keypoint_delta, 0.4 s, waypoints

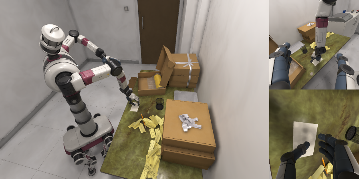R -78 1036 1018, 41 91 -1, 91 -41 -1, 24, tips 0 -22 145, 23 20 146, 0 20 146, -23 20 147. L -265 660 1161, 62 34 -71, -78 28 -55, 126, tips 0 76 145, 23 -74 147, 0 -74 147, -23 -74 147. Camera 1078, -6 64 77, 100 9 0

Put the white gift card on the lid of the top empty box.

R500505499505498500497502500t500500500i500501500m500500500r500500500 L500500500
